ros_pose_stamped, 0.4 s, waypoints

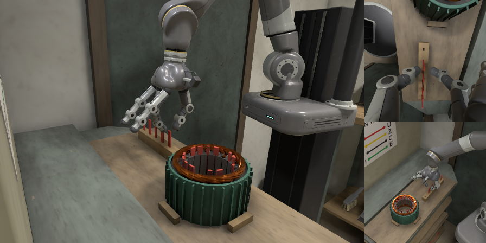R 499 59 124, 8 2 -100, 97 25 8, 20, tips 0 -23 176, 30 124 157, 0 21 178, -30 124 157. Camera 713 689 363, -35 -88 -33, -93 36 3
pose: {position: {x: 0.4994, y: 0.0592, z: 0.1243}, orientation: {x: 0.613, y: 0.789, z: 0.031, w: 0.025}}
gripper: {position: 0.0202}
thumb: {thumb_x: 0.0000, thumb_y: -0.0228, thumb_z: 0.1759}
index: {index_x: 0.0303, index_y: 0.1240, index_z: 0.1574}
middle: {middle_x: 0.0000, middle_y: 0.0207, middle_z: 0.1782}
ring: {ring_x: -0.0303, ring_y: 0.1240, ring_z: 0.1574}

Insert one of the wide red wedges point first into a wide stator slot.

pose: {position: {x: 0.4993, y: 0.0597, z: 0.1091}, orientation: {x: 0.613, y: 0.789, z: 0.031, w: 0.025}}
gripper: {position: 0.0057}
thumb: {thumb_x: 0.0000, thumb_y: -0.0152, thumb_z: 0.1759}
index: {index_x: 0.0303, index_y: 0.1243, index_z: 0.1571}
middle: {middle_x: 0.0000, middle_y: 0.0130, middle_z: 0.1782}
ring: {ring_x: -0.0303, ring_y: 0.1243, ring_z: 0.1571}
